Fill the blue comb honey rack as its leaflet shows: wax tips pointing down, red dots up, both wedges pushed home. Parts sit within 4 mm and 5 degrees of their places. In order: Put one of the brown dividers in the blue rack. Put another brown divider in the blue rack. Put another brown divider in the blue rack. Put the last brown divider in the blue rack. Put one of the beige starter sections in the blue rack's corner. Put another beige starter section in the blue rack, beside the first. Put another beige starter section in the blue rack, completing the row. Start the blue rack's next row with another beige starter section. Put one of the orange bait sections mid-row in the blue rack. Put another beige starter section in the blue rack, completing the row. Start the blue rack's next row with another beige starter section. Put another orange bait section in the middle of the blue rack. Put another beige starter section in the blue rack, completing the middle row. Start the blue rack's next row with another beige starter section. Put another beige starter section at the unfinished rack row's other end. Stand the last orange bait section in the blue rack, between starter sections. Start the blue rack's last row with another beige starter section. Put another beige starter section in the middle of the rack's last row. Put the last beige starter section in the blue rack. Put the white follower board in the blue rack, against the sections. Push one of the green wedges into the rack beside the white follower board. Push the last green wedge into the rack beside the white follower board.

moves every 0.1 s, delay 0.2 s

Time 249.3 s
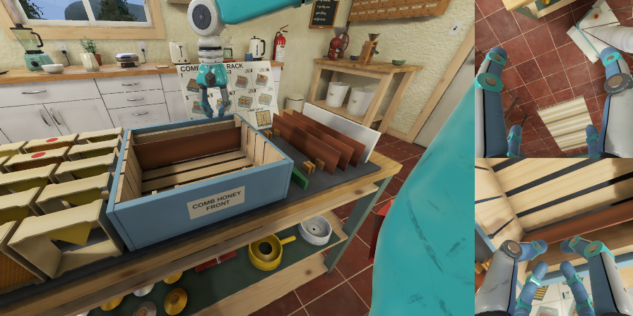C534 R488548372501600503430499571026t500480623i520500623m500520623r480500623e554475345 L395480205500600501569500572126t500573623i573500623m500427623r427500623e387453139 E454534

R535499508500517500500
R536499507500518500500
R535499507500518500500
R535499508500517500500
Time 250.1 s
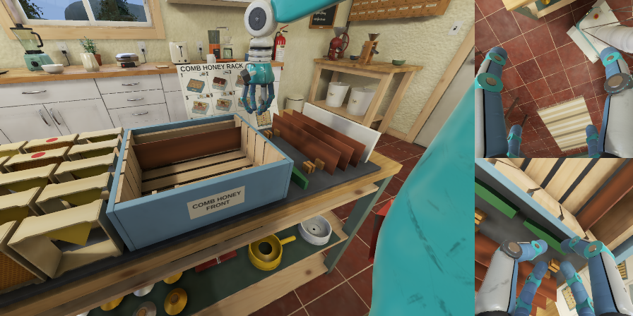C534 R519548379501600501477499597026t500480623i520500623m500520623r480500623e578470342 L395480205500600501569500572126t500573623i573500623m500427623r427500623e387453139 E454534

R535499507500517500500
R535499508500518500500
R535499508500518500500
R534499507500517500500e513490493
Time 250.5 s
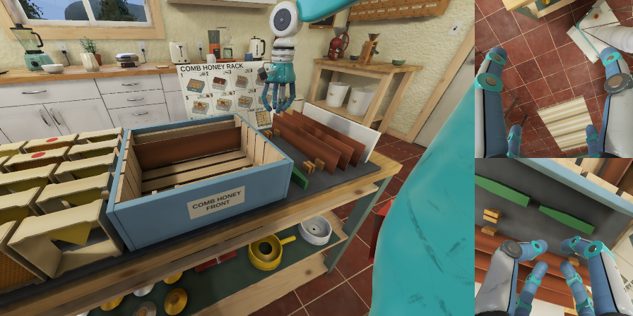C534 R534548383501600501504499600026t500480623i520500623m500520623r480500623e586468338 L395480205500600501569500572126t500573623i573500623m500427623r427500623e387453139 E454534

R529499506500517500500e510491494
R524500506500516501500
R522507504499511500500
R519512504500507500500
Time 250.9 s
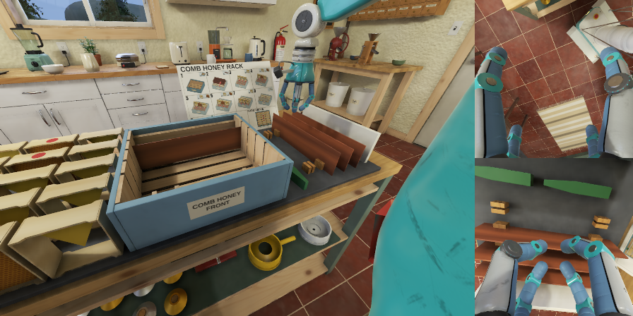C534 R548548386500600500530500595026t500480623i520500623m500520623r480500623e591465336 L395480205500600501569500572126t500573623i573500623m500427623r427500623e387453139 E454534

R512515502
R505515501500501500500
R501509500
hold
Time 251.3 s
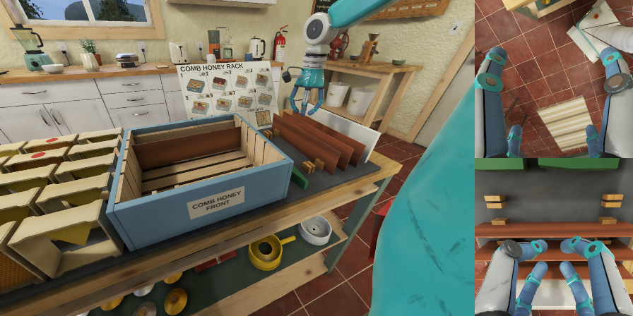C534 R555554387500600500539500592026t500480623i520500623m500520623r480500623e592467336 L395480205500600501569500572126t500573623i573500623m500427623r427500623e387453139 E454534

hold
hold
R501502500
R500507500500499500500
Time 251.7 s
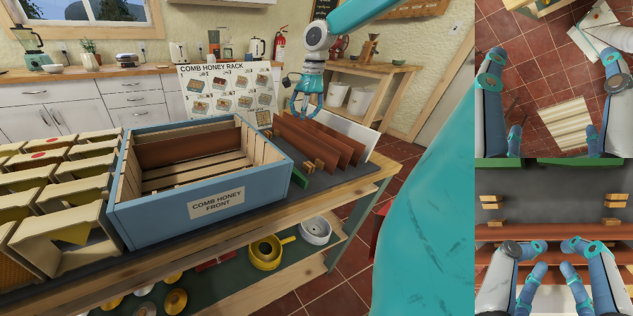C534 R555556387500600500539500592026t500480623i520500623m500520623r480500623e592467336 L395480205500600501569500572126t500573623i573500623m500427623r427500623e387453139 E454534

R500514500
R500520500
R501523499
R501523499
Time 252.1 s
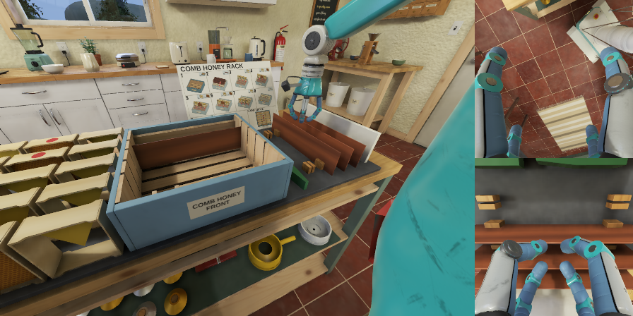C534 R555561388500600500538500592026t500480623i520500623m500520623r480500623e590471337 L395480205500600501569500572126t500573623i573500623m500427623r427500623e387453139 E454534

R501516500
R500509500
hold
R500500499
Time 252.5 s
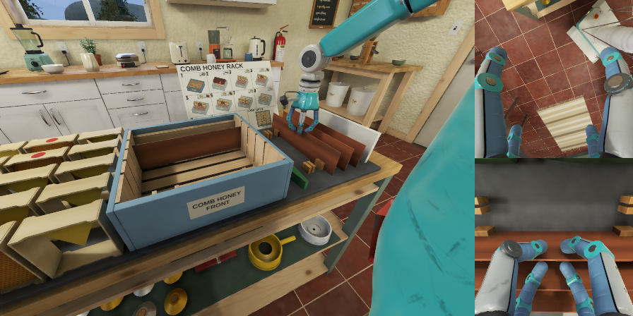C534 R555569388500600500538500592026t500480623i520500623m500520623r480500623e588476338 L395480205500600501569500572126t500573623i573500623m500427623r427500623e387453139 E454534

hold
Rt500505500i495500500m500495500r505500500
hold
Rt500505500i495500500m500494500r505500500
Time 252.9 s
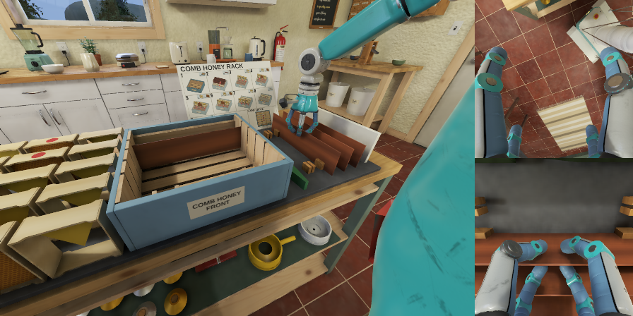C534 R555570387500600500538500592026t500480623i520500623m500520623r480500623e588476338 L395480205500600501569500572126t500573623i573500623m500427623r427500623e387453139 E454534

Rt500505500i494500500m500494500r505500500
Rt500505500i494500500m500494500r505500500
Rt500505500i494500500m500494500r505500500
Rt500505500i494500500m500494500r506500500
